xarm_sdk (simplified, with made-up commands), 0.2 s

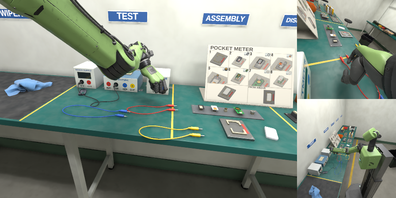R 402 -578 58, 9 -19 -98, -89 -46 1, 13, tips 17 28 106, 18 67 108, 7 44 74, -10 40 66. Base. Camera -279 -378 367, 88 -19 -44, -20 -98 3
arm.set_servo_cartesian([401.7, -578.2, 57.7, 179.7, -12.2, -62.6])
arm.set_gripper_position(111)
arm.move_thumb(17.0, 27.7, 105.9)
arm.move_index(17.5, 66.5, 108.1)
arm.move_middle(6.5, 43.9, 74.0)
arm.move_ring(-9.9, 40.2, 65.7)
base.move(0.0, 0.0, 0.0)

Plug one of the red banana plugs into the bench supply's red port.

arm.set_servo_cartesian([370.6, -602.9, 39.7, 176.9, -12.5, -70.0])
arm.set_gripper_position(110)
arm.move_thumb(16.3, 28.0, 106.4)
arm.move_index(17.5, 66.4, 108.1)
arm.move_middle(6.5, 43.9, 74.2)
arm.move_ring(-9.9, 40.1, 65.1)
